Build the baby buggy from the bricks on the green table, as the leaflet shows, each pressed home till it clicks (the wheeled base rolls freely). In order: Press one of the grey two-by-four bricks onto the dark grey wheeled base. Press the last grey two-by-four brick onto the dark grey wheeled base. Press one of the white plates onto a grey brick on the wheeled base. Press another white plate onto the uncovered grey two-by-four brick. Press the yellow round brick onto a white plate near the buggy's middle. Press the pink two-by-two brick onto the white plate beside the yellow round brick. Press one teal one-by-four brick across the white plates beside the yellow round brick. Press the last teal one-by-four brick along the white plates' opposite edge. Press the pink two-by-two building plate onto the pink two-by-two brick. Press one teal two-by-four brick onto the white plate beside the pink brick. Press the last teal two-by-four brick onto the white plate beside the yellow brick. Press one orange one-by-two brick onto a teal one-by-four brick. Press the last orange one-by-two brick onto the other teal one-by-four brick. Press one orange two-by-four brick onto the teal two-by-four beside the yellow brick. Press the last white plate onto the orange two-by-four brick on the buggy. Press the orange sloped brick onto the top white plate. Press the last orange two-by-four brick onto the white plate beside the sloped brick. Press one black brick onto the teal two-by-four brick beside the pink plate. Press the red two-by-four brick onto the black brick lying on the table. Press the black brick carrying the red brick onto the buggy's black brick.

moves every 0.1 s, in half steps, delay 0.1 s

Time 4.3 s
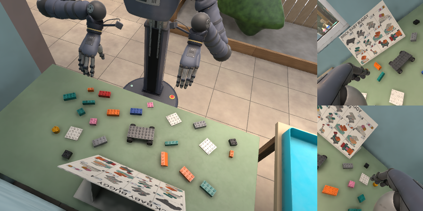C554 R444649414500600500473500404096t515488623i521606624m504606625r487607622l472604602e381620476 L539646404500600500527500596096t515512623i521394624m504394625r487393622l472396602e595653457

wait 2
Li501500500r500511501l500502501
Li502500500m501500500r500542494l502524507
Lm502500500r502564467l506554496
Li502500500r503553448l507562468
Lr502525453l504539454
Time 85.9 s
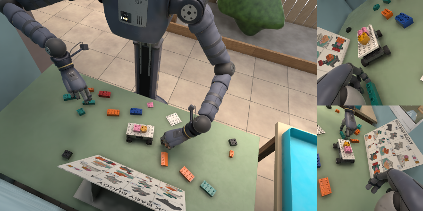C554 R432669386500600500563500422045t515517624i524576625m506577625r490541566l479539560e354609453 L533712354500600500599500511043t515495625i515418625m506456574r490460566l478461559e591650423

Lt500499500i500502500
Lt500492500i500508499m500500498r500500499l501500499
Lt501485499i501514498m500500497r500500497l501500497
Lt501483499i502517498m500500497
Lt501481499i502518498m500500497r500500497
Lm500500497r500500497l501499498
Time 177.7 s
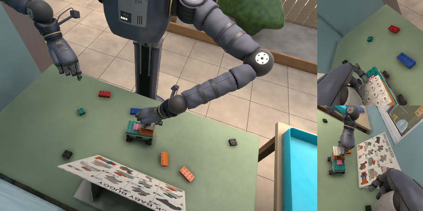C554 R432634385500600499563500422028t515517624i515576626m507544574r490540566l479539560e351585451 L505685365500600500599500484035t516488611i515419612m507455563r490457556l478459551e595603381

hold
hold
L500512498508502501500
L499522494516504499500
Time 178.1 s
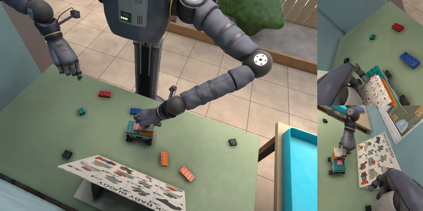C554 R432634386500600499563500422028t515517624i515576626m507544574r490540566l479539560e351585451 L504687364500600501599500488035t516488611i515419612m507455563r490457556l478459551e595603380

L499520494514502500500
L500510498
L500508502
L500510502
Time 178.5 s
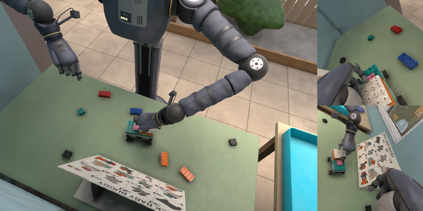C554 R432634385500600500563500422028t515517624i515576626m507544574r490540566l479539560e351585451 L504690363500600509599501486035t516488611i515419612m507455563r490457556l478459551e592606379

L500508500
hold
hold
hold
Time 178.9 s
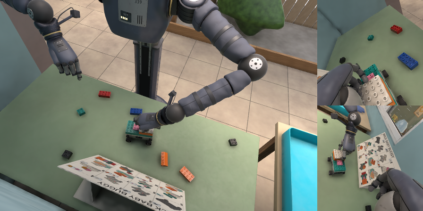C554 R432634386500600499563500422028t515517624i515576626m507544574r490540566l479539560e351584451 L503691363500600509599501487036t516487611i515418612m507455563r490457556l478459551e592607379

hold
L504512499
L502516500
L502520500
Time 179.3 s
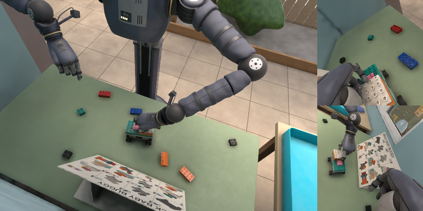C554 R432634386500600499563500422028t515517624i515576626m507544574r490540566l479539560e351585451 L503691363500600509599501486036t516487611i515418612m507455563r490457556l478459551e592607379

L504524499
L506526499
L508530499
R501502496502500500500 L508534499
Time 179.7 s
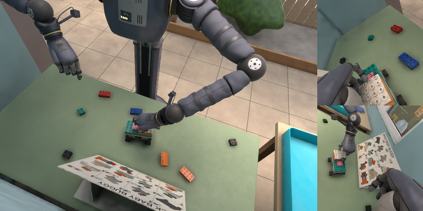C554 R432633386500600499563499422028t515517624i515576626m507544574r490540566l479539560e351584451 L503691363499600508599502486036t516487609i516417611m507455563r490457556l478459551e592607378

L508536501
L508540501
L510540498
L510540500i501516499
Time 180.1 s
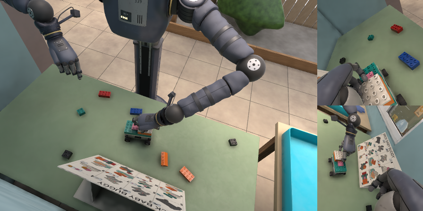C554 R432634387500600500563500422028t515517624i515576626m507544574r490540566l479539560e352585451 L502692363498600508599503486036t517487609i516416610m507455563r490457556l478459551e591608378

hold
hold
hold
hold
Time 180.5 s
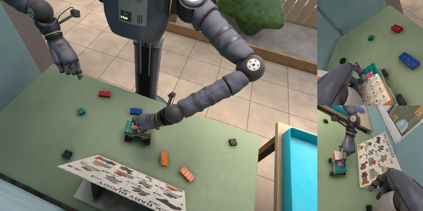C554 R432634387500600500563500422028t515517624i515576626m507544574r490540566l479539560e352585451 L502693363498600508599503486036t517487608i516416609m507455563r490457556l478459551e591609378

hold
L512518498t500494500i501508500
L512500498t501500500i500501500
L508496499t500502501i500498502
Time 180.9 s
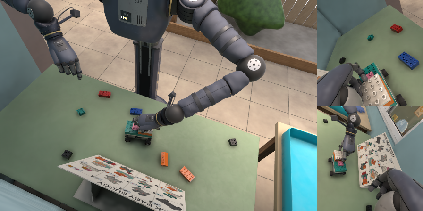C554 R432634386500600500563500422028t515517624i515576626m507544574r490540566l479539560e352585451 L503692363499600508599502486036t516487609i516416610m507455563r490457556l478459551e591608379

R500498498 L504494499t500503504i500496505
L500488502t499504505i500495507e499488496
L498480500t499506509i500493511m500501503r500501502l500501502
L500474498t501506511i500500509m500501507r500502504l500501503
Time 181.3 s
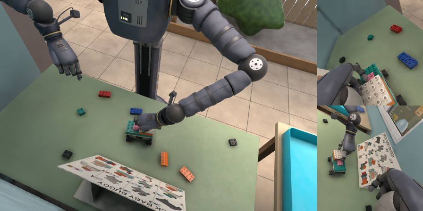C554 R432633386500600500563500422028t515517624i515576626m507544574r490540566l479539560e352585451 L504690363500600509599501486042t516490613i516411616m507455563r490457556l478459551e592607379

L501472496t502504509i500500507m500502507r500502507l501503504
L502476498t500502505m500501507l501501505
L500484500t498500502i499500501m500500505
Lr500500502l501500503
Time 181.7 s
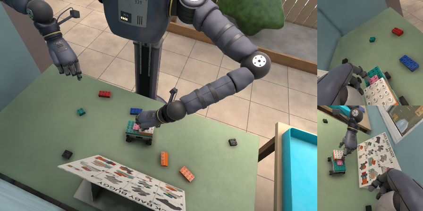C554 R432633385500600500563500422028t515517624i515576626m507544574r490540566l479539560e352585451 L504685362500600509599501487047t517496624i516410625m507458571r490459563l478461556e593604379

L500498500t499501500m500499502r500500502
L500500500l500500502
Lt500501500
Lr500501501l500500501
Lt500502501i501498501m499500505
Lt500506501i504492501m499495523
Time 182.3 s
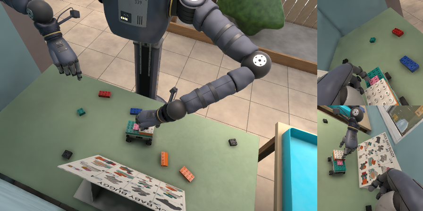C554 R432634386500600500563500422028t515517624i515576626m507544574r490540566l479539559e352585451 L504684362500600509599501487048t515497624i515410624m507456574r490459565l478461559e594604379

Lt500511500i506490501m498472544
Lt500513498i506487499m499448544
Lt500510498i506492499m500449528
Lm503464508
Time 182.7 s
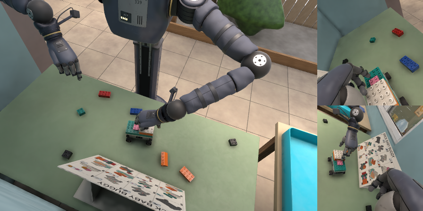C554 R432634386500600500563500422028t515517624i515576626m507544574r490540566l479539560e352585451 L504684362500600509599501487076t515507624i520399625m503434617r490460566l478461559e594604379

Li502499500m502481501
hold
hold
hold
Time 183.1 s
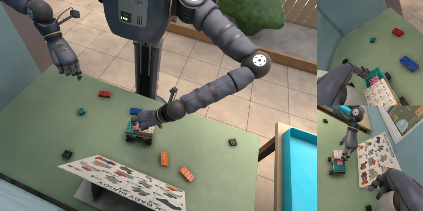C554 R432634386500600500563500422028t515517624i515576626m507544574r490540566l479539560e352585451 L504684362500600509599501487096t515513623i524395625m506395626r490460566l478461559e594604379

hold
L502494498500492500500t500492502i500505501m500504500
L505486493500480500500m500505500
L510484488498470500500i500504500
L515486481498464500500i500499499m500504500
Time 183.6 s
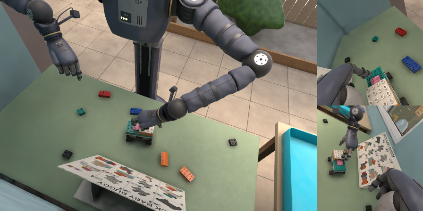C554 R432634386500600500563500422028t515517624i515576626m507544574r490540566l479539560e352585451 L504683362500600509600501493093t515507624i523401627m506397626r490460566l478461559e595603380

L519488479498462500500t500499500m500504500
L519492477498462498500
L519496477498462498500t500498500i500493498m500501500
L519496477498460500500t500489501i500498499m500504500r500499498l501500499
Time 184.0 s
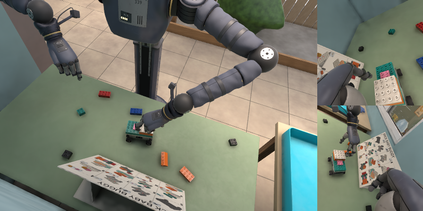C554 R432634386500600500563500422028t515517624i515576626m507544574r490540566l479539560e352585451 L508681357498600507598501521086t515504625i523405627m506401626r490460566l478461559e600600384

L521498476498460500500t500501500i501497499m500500499r501500500l501500500e515496516
L519498477498462498500i501498499r500500501e510496511
L518498475498462498500i501496498m500498500l500500501e510504513
L518498475498460498500i500495498
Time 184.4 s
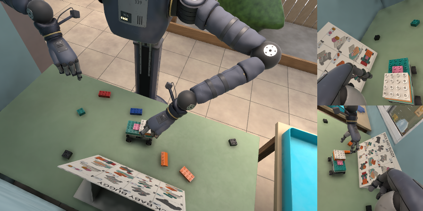C554 R432634386500600500563500422028t515517624i515576626m507544574r490540566l479539560e352585451 L511680353497600505590501544081t515500625i523405627m506403625r490460565l479461559e603599387

L519500477500460498500i500495498
L518500475500460498500i500494498
L518502475498460498500t500492501i500495499m500504500r500500499l500500499
L519502477498462498500t500483502i500499500m500509500r500500497l501500497
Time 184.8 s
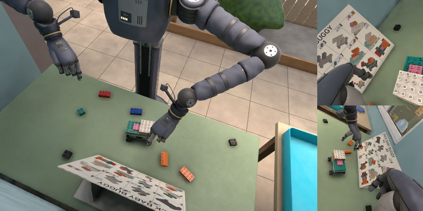C554 R432634386500600500563500422028t515517624i515576626m507544574r490540566l479539560e352585451 L516680347497600503571500571086t515505625i523405627m506402625r490460566l479461560e604602390

L519502477500462498500t500476502i500505501m500512500
L519502477500460498500t500507499i500497499m500496500r500500501l500500501
L518504475500460498500i500497498l500500502
L517506477500462498500
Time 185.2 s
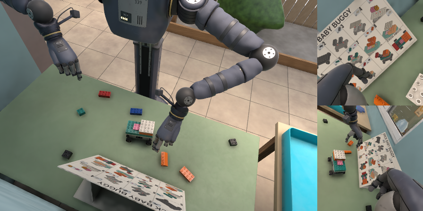C554 R432634386500600500563500422028t515517624i515576626m507544574r490540566l479539560e352585451 L519680342498600501551500586063t515487627i523406628m506411625r490460564l479461557e604604390

L517510477500462498500
L517512477499462496500t500502499
L515516481499462496500e479516483
L512526486500464498500e477520483
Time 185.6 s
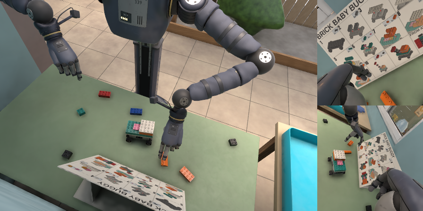C554 R432634386500600500563500422028t515517624i515576626m507544574r490540566l479539560e352585451 L523682337498600501524500597088t515505625i523401625m506402625r490460566l479461559e601608388

L505554491500474498500i500501500e475528484
L502578498500486498500
L500580500
L500564500
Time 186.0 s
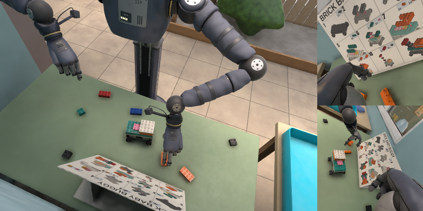C554 R432634386500600500563500422028t515517624i515576626m507544574r490540566l479539560e352585451 L525693334500600500501500600088t515505624i523402625m506401625r490460566l479461559e596613385

L500536502
L500512502
hold
hold
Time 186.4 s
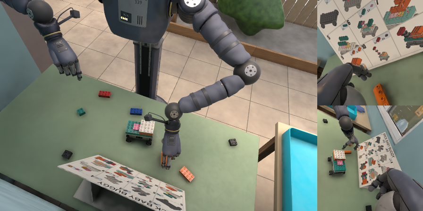C554 R432634386500600500563500422028t515517624i515576626m507544574r490540566l479539560e352585451 L525702334500600500500500600088t515505624i523402625m506402625r490460566l479461559e594618385

hold
hold
L500498500
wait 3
L502520498500498500500t500494500i501505500m500505500
L501540496
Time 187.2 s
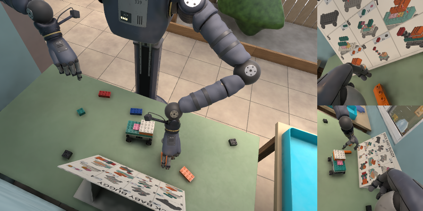C554 R432634386500600500563500422028t515517624i515576626m507544574r490540566l479539560e352585451 L525702334500600500500500600088t515505624i523402625m506402625r490460566l479461559e594618385

L500548498i500505500m500505500
L500542500t500495500i500505500m500505500e485516496
L500528500t500495500i500505500m500505500
L500512500t500495500i500505500m500505500
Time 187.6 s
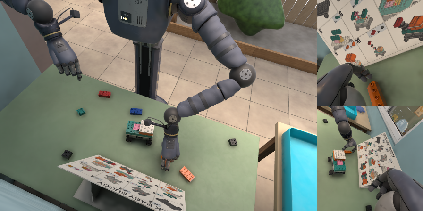C554 R432634386500600500563500422028t515517624i515576626m507544574r490540566l479539560e352585451 L525711334500600500500500600076t515498624i524408625m506407625r490460566l479461559e591622384

Lt500495500i500505500m500505500
Lt500495500i500505500m500505500
Lt500495500i500505500m500505500
Lt500495500i500505500m500505500
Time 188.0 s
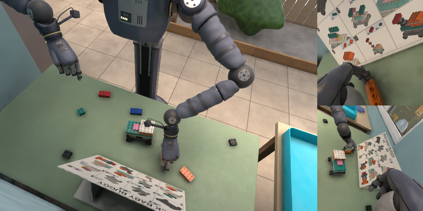C554 R432634386500600500563500422028t515517624i515576626m507544574r490540566l479539560e352585451 L525712334500600500500500600063t515492624i524415625m506414625r490460566l479461559e590623384

Lt500501500i499500500m500501500
Lt500492500i500503500m500503499r500500499l500500499
Lt501484499i499507500m500506499r500500497l500500498
Lt501477497i500510499m500509498l501500497
Li499510499r500500497
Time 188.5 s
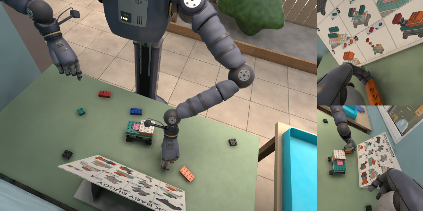C554 R432634386500600500563500422028t515517624i515576626m507544574r490540566l479539560e352585451 L525712334500600500500500600060t515491624i524416625m506416625r490460565l478461559e590622384

Lt501479497i499512499m500511498r500500497l501499497
L500496500
L500470500r500500497l500500498
L500440500r500500497l500500498
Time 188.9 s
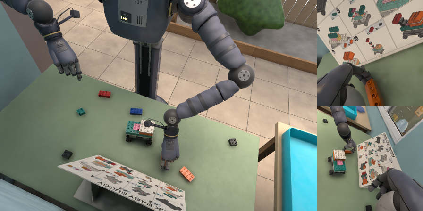C554 R432634386500600500563500422028t515517624i515576626m507544574r490540566l479539560e352585451 L525712334500600500500500600058t515490624i524416625m506416625r490460561l479460555e590622384

L500410500
L498394502r500499497l500499498e529450502
L495390509500502500500e527448502
L489400520e523458504
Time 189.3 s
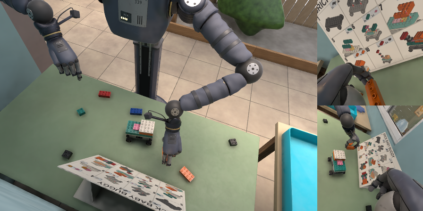C554 R432634386500600500563500422028t515517624i515576626m507544574r490540566l479539560e352585451 L525695334500600500500500600058t515490624i524417625m506416625r490460559l479460553e595615385

L474430553500506500500r500499499l500499499e513480504
L459466583500510500500
L451490599502510500500
L451504599502510500500r500499499l500499499
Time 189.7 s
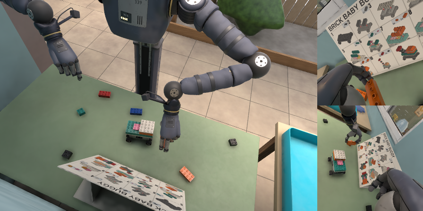C554 R432634386500600500563500422028t515517624i515576626m507544574r490540566l479539560e352585451 L521680342500600499503501600058t515490624i524417625m506416625r490459557l478459552e598610385

L460518581500508500500
L473526557500506500500e478526491
L484520529502504500500
hold
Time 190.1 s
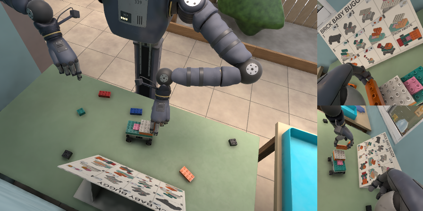C554 R432634386500600500563500422028t515517624i515576626m507544574r490540566l479539560e352585451 L512682362500600500510500600058t515490624i524417625m506416625r490458556l478458551e594616384

hold
hold
L494502501
L486506500498502502500
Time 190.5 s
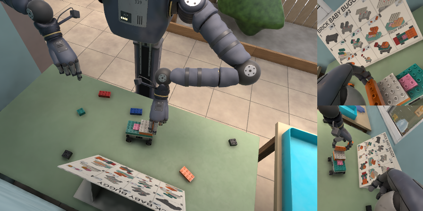C554 R432634386500600500563500422028t515517624i515576626m507544574r490540566l479539560e352585451 L511683363500600500511500599058t515490624i524417625m506416625r490458556l478458551e593617383

L482508501
L484508501
L490506500500500502500
L496504501
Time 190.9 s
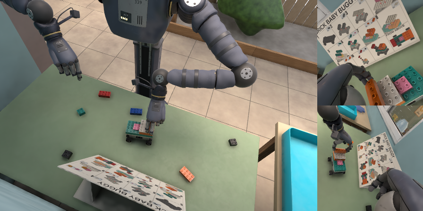C554 R432634386500600500563500422028t515517624i515576626m507544574r490540566l479539560e352585451 L507685363499600500511500599058t515490624i524417625m506416625r490458556l478458551e590619382

L500508500
L500512500
hold
hold
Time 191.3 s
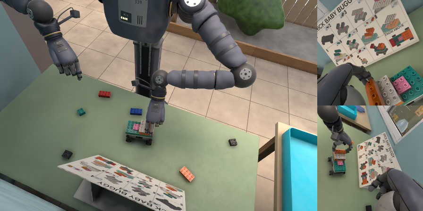C554 R432634386500600500563500422028t515517624i515576626m507544574r490540566l479539560e352585451 L507686363498600500511501599058t515490624i524417625m506417625r490458556l478458551e590620382

hold
hold
L502506500
L502508500t502467494i499517498m499515497l501500501
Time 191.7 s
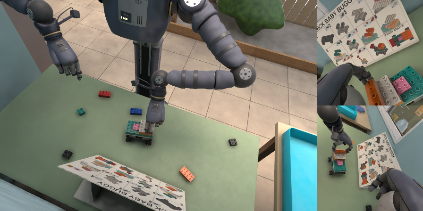C554 R432634386500600500563500422028t515517624i515576626m507544574r490540566l479539560e352585451 L507686363498600500511500599058t515490624i524417625m506417625r490458556l478458551e590620382

Lt503457489i499522497m499520496r499499500
L502512500t503456488m499521495
L502514500t503455488i498523496m500521495
L502516502l500500499
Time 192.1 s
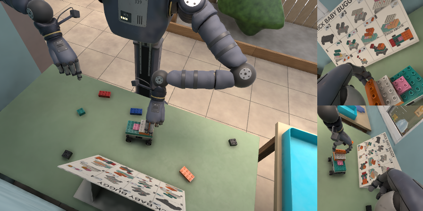C554 R432634386500600500563500422028t515517624i515576626m507544574r490540566l479539560e352585451 L507686363498600499511501599057t515490624i524418625m506418625r490457556l478458551e590620382

L502520500
L502524500
L504526501
L504526501
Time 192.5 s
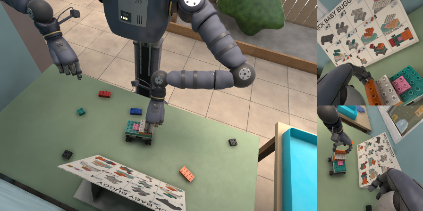C554 R432633386500600500563500422028t515517624i515576626m507544574r490540566l479539560e352585451 L507687363498600499511501599057t515490624i524418625m506418625r489457556l478458551e590620383

hold
hold
hold
L506528501
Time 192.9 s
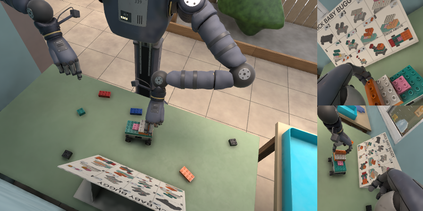C554 R432634386500600500563500422028t515517624i515576626m507544574r490540566l479539560e352585451 L506687363498600499511501599057t515490624i524418625m506418625r489457556l478458551e590621383

L506530501
L506530501
hold
hold
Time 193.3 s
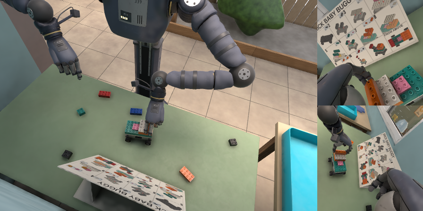C554 R432633386500600500563500422028t515517624i515576626m507544574r490540566l479539560e352585451 L506687363497600499512502599057t515490624i524418625m506418624r489457556l478458551e590621383

hold
L508512501t501476497i499511499m500511498
L508498501t500499500i500500501m500501500
L504494501t500502500i500499500m500499500
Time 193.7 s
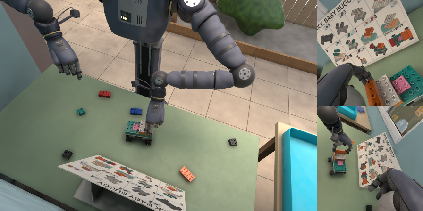C554 R432634386500600500563500422028t515517624i515576626m507544574r490540566l479539560e352585451 L507687363498600499511501599058t515490624i524418625m506417625r489457556l478458551e590621383

L500494502t500503500i500498500m500498500
L498488502t500503500i500497500m500497500
L498480502t500507499i500492500m500492500r500501502l500501501
L500472500t500513499i500485500m500484500r500500504l501503503
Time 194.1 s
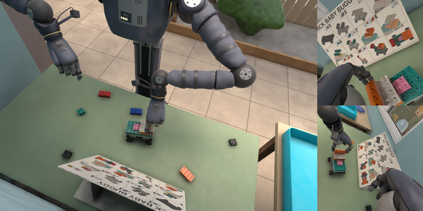C554 R432633386500600500563500422028t515517624i515576626m507544574r490540566l479539560e352585451 L507685363498600500511500599065t515494624i524414625m506415625r489457556l478458551e590620383

L504468497t500511500i500488500m500488501r500502506l500502504e503480493
L514464486500490500500t500506500r500501503l501502506
L528466471500480500500i500499500r501503504
L549480450500472500500r501502503l501500504
